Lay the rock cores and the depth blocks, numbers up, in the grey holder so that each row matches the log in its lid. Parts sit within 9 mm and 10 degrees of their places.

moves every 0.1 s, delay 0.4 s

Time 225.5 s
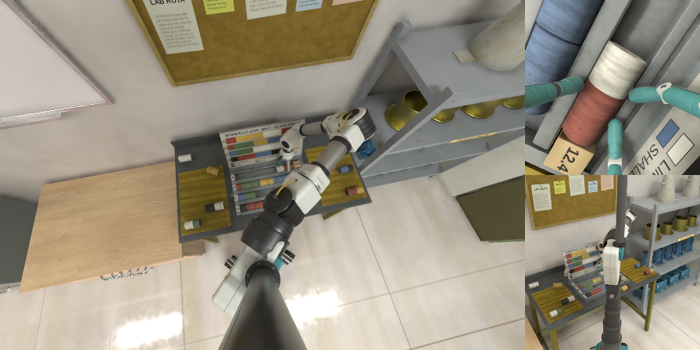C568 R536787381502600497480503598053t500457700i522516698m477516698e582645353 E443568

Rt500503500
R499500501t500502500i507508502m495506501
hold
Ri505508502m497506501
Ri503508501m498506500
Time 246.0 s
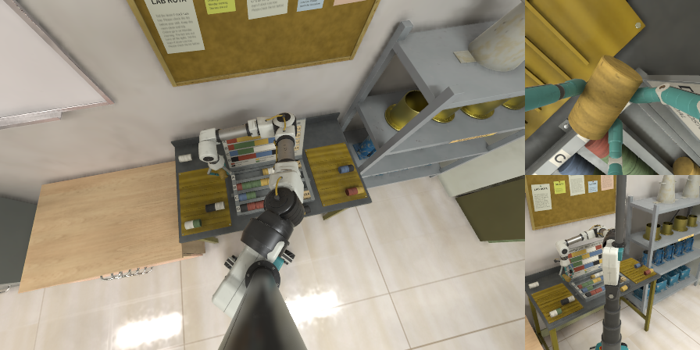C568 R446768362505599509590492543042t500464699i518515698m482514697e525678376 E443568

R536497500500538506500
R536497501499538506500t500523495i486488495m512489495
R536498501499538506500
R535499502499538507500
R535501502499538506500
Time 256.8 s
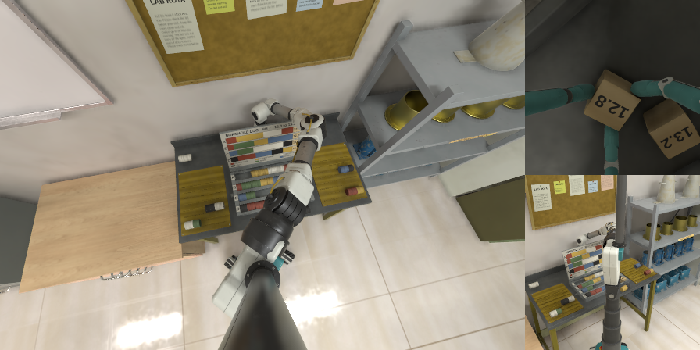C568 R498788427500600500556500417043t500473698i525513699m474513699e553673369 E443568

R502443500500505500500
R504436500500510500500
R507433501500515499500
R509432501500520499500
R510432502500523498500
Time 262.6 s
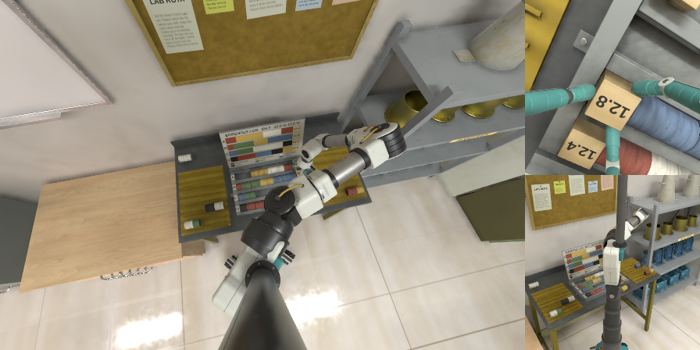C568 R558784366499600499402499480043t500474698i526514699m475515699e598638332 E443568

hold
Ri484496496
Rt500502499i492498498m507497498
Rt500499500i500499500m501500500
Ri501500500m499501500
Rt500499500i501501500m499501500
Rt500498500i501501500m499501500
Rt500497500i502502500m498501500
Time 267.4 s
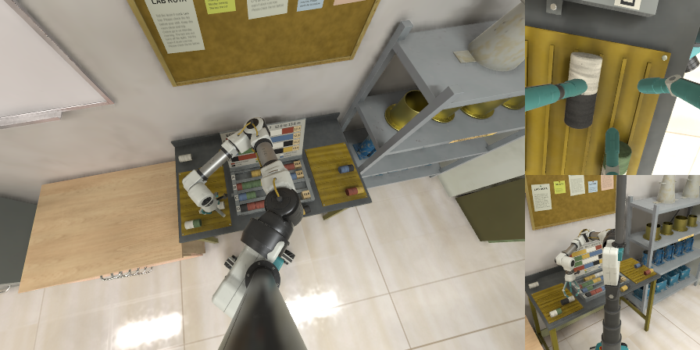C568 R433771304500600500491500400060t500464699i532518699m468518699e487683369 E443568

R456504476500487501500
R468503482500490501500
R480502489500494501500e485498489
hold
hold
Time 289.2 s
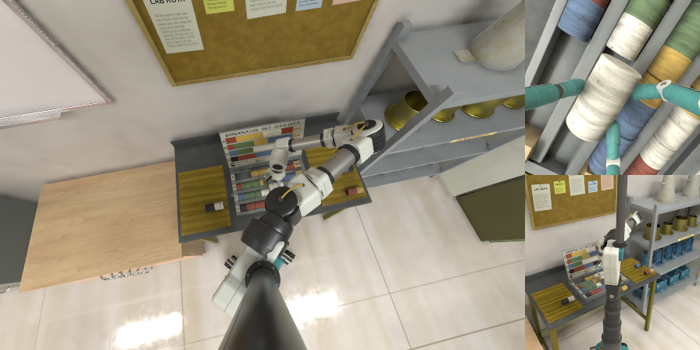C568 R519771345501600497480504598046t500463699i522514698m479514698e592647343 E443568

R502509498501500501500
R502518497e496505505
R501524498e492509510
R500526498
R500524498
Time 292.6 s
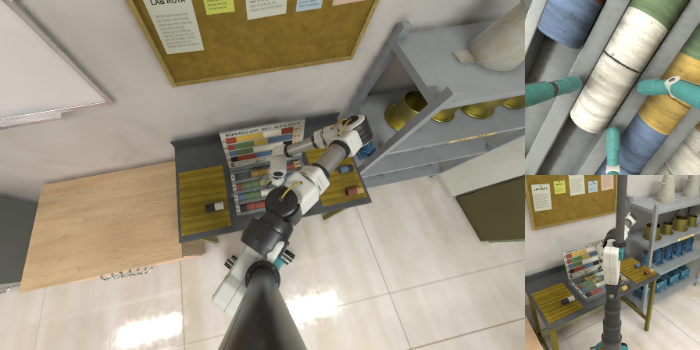C568 R519785343500600497480503598066t500457699i532519699m468519699e585652351 E443568

R536485524499513499500e524485463
R548493531499517498500e521487464
R555499535499519498500e518489467
R557502536499520498500e514491473
R557504538499521498500e511495479
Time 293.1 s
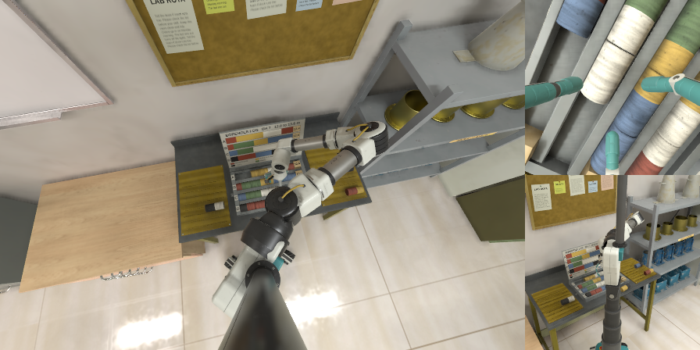C568 R523771346500600497483503599069t500459700i535520699m465520699e595647339 E443568

R557503539499522499500e509500482
R556502540499522499500e506504488
R555501541500522500500e506508489
R554499543501523501500e505511492
R552496545501523502500e504515495
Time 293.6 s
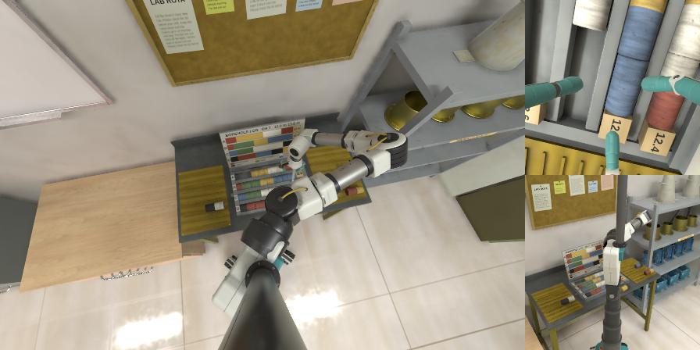C568 R545770361501600494511505599069t500459700i535520699m465520699e602642326 E443568

R550495547501524502500e501518502
R544495550501524502500
R537495555501523502500
R527497561501521501500
R517499565501519499500
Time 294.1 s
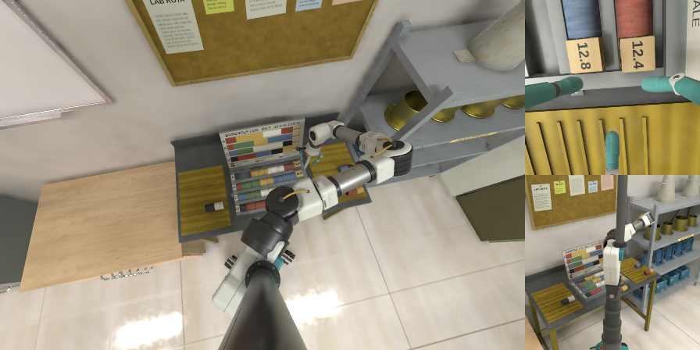C568 R569771379498600493544507590069t500459700i535520699m465520699e605644320 E443568

R506501567500517497500
R495502567499515496500
R483503561498513495500e451521561
R471503553498512494500e448518557
R456502539497512494500e447510553
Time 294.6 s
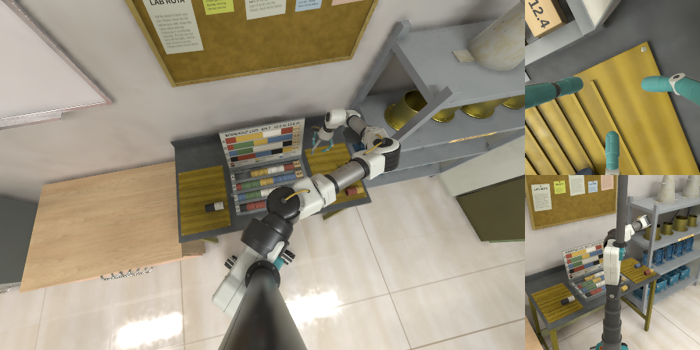C568 R584770404493600495570509570069t500459700i535520699m465520699e601652330 E443568

R443502525496512494500e448502546
R433503510495512494500
R429504499494512495500
R429504490493512496500
R430503486493512496500
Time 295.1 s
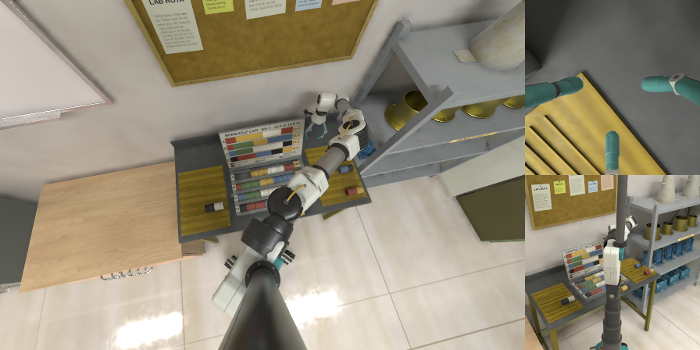C568 R577772428498600492584506554069t500459700i535520699m465520699e582658352 E443568

R431502483493511496500
R432502481493510496500
R433501479493510497500
R435502478494510497500
R439501478494509497500
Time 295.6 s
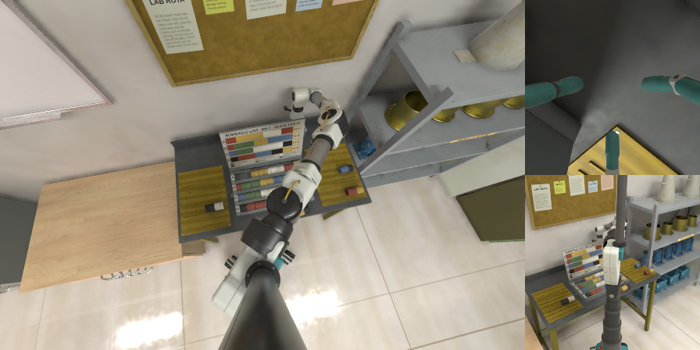C568 R548774430503598482593504538069t500459700i535520699m465520699e567659364 E443568

R445501479495508497500
R457500483496506497500
R470499487497504498500
R484499492
R493498495
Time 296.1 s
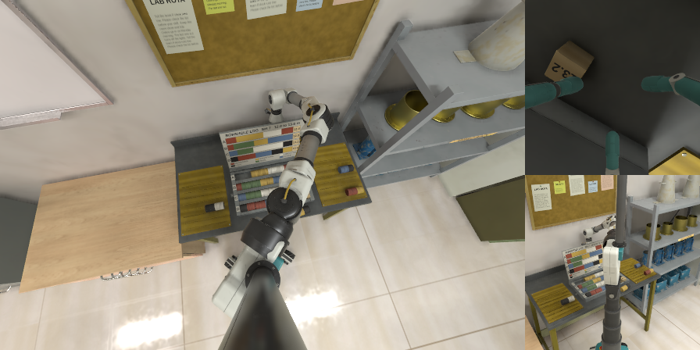C568 R520776421505596473597502523069t500459700i535520699m465520699e554661371 E443568

hold
hold
hold
hold
hold
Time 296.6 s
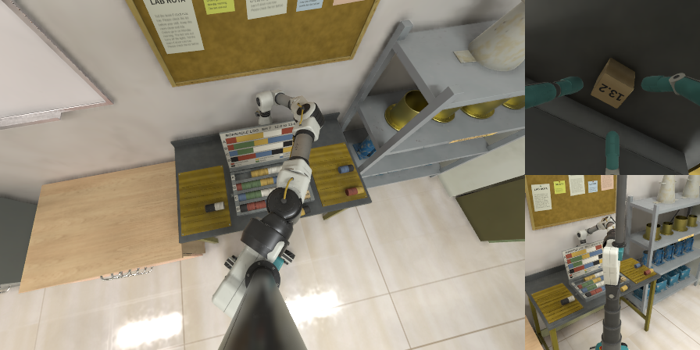C568 R508776417506595468598500518069t500459700i535520699m465520699e547662373 E443568

R501498498
R502497497
hold
hold
R500498498
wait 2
R501504496500501500500t500502500i498499500m501499500
R502511494500502500500t500501500i499500500m501500500
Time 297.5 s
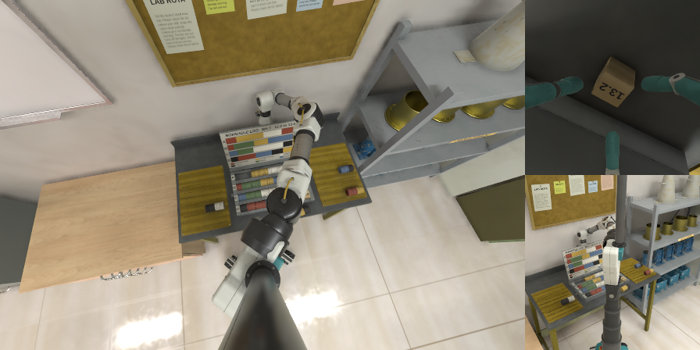C568 R508776416506595468598500518069t500459700i535520699m465520699e547662373 E443568

R503521491
R503527489
R502527488
R501523490
R501517492
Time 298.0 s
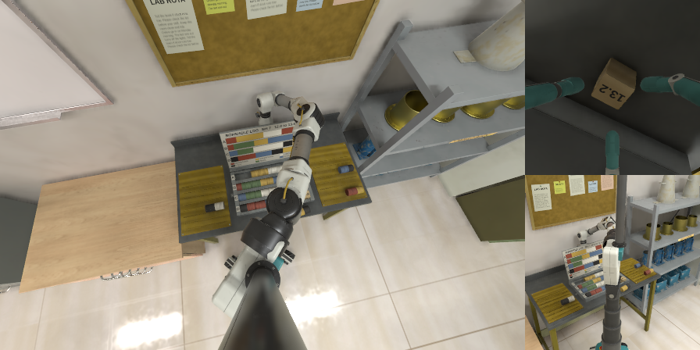C568 R508779415505594468599500516067t500460700i534520699m465520699e546663373 E443568

R502512493
R501506495
hold
hold
hold
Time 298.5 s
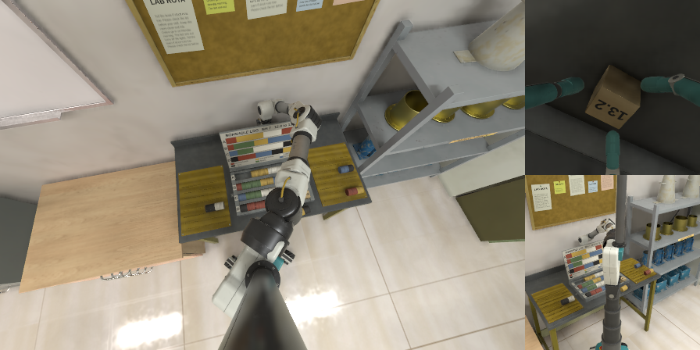C568 R509790412506594468599500516067t500460700i534520699m465520699e544667374 E443568

hold
Rt500506500i495497500m504497500
Rt500511500i490494500m509494500
Rt500512500i490494500m510494500
Rt500506500i496497500m509495500
Rt500501500i499500500m501500500
Rt500504498i493497498m506498498
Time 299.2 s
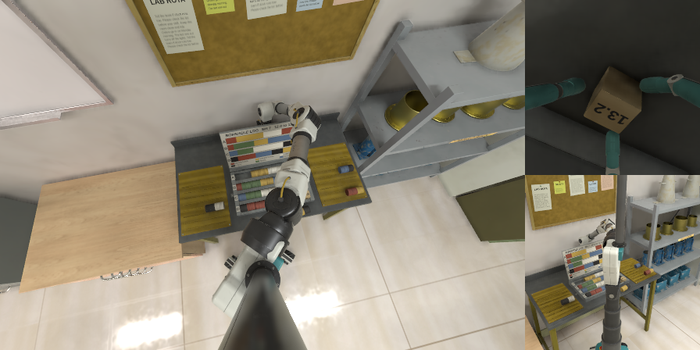C568 R509791412505594468599500516056t500466700i530517700m470517699e544667374 E443568

Rt500509498i487494497m512494497
Rt500511497i484492496m516492496
R500494499t500509498i484492496
R500488501
R499477505m514494496
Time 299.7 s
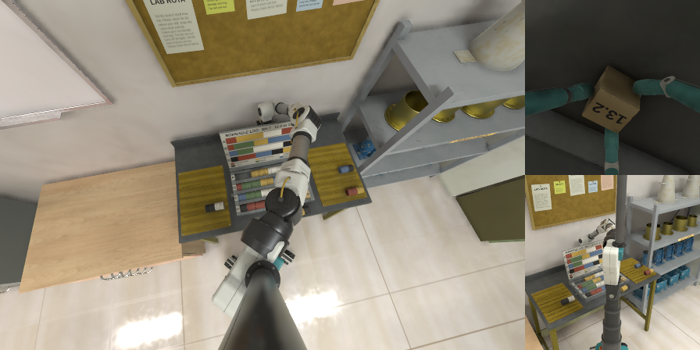C568 R509790412505595468599500516046t500474699i527515699m473515699e544667374 E443568

R499466509
R502461511500501500500
R505464512501502500500
R516470514502506499500
R531476519504511497500i484494496
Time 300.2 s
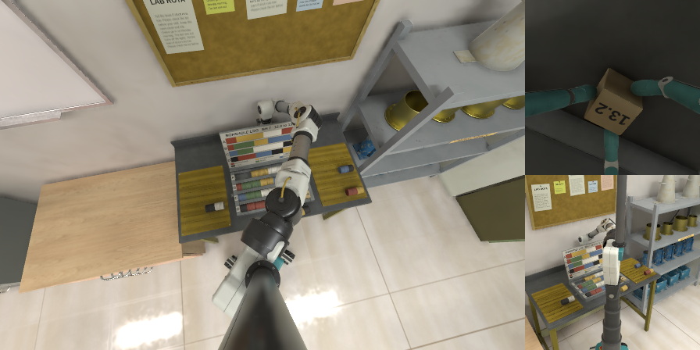C568 R509786413505595468599500516043t500476698i526513699m474514699e545666373 E443568

R546480524506517497500
R556484526508520497500
R560487527508522497500
R562490527508522497500i484495496m515495497
R562491527508523497500
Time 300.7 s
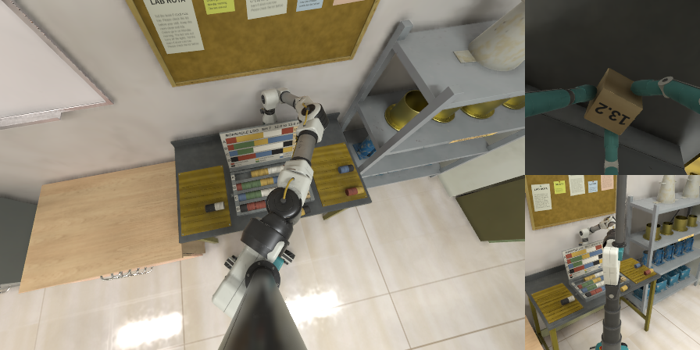C568 R515773421504595470600498507043t500476698i526513699m474514699e551662372 E443568

R564492526509524497500
R565491522509526498500
R566491516509529498500
R564491507509532499500
R560491498509535499500
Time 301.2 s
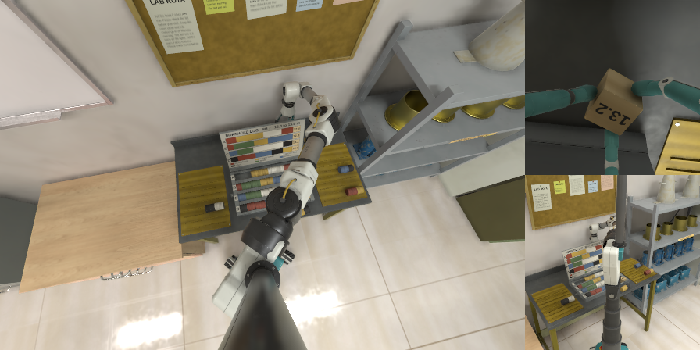C568 R543769435500598482595495470043t500476698i526514699m474514699e562660367 E443568

R553491485509537500500e539490473
R545491473509538500500t500505499i483494496m516495496e545487465
R535492459508538501500
R526493448506538502500
R517494440505538503500
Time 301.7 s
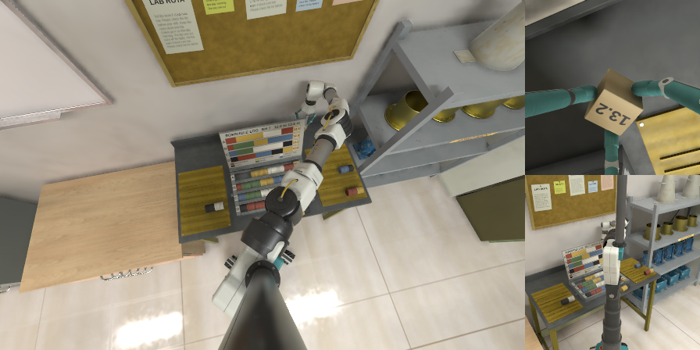C568 R570766440496600496570500429043t500476698i526514699m474514699e574656359 E443568

R511494434505538503500
R506493430505538504500e530468449
R503494427504538505500e525469449
R500495427504538507500
R498497427504538507500
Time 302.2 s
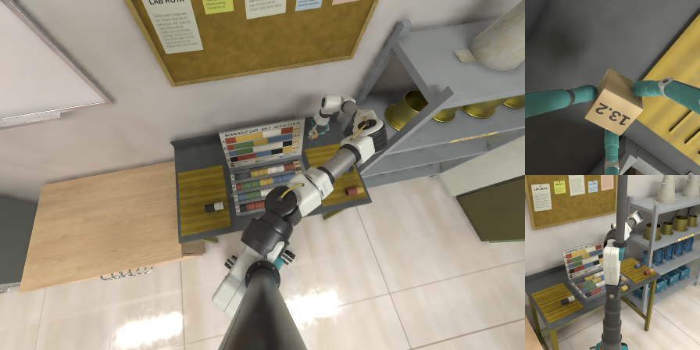C568 R581764421496599509521510403043t500476698i526514699m474514699e595643337 E443568

R495499429504538508500
R491502429503538509500i483495496m517496496
R486504431503538511500
R481507432502537511500
R475509435502537511500i483496495m516495496
